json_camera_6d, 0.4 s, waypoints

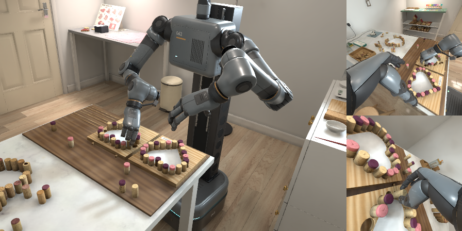R -181 106 1082, -31 87 38, 10 42 -90, 6, tips 16 30 123, 25 61 124, 6 45 64, -13 42 57. L 53 1 839, -7 52 85, 98 -14 17, 96, tips 17 13 122, 29 -106 123, 6 -107 125, -18 -107 121. Base. Camera 675, 6 -88 -47
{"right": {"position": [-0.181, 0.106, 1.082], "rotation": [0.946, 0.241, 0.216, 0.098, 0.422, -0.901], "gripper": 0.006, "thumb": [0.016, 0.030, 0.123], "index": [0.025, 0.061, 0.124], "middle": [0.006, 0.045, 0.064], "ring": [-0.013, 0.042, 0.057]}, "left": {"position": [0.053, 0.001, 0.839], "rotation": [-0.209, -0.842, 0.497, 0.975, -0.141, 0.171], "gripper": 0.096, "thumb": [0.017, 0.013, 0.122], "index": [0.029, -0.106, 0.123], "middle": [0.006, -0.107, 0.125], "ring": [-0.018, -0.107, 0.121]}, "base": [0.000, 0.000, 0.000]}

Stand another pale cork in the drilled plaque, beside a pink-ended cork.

{"right": {"position": [-0.183, 0.119, 1.092], "rotation": [0.947, 0.238, 0.216, 0.096, 0.431, -0.897], "gripper": 0.000, "thumb": [0.020, 0.059, 0.111], "index": [0.023, 0.033, 0.110], "middle": [0.006, 0.045, 0.064], "ring": [-0.013, 0.043, 0.056]}, "left": {"position": [0.052, 0.002, 0.838], "rotation": [-0.209, -0.842, 0.497, 0.975, -0.141, 0.170], "gripper": 0.096, "thumb": [0.017, 0.013, 0.122], "index": [0.029, -0.106, 0.123], "middle": [0.006, -0.107, 0.125], "ring": [-0.018, -0.107, 0.121]}, "base": [0.000, 0.000, 0.000]}
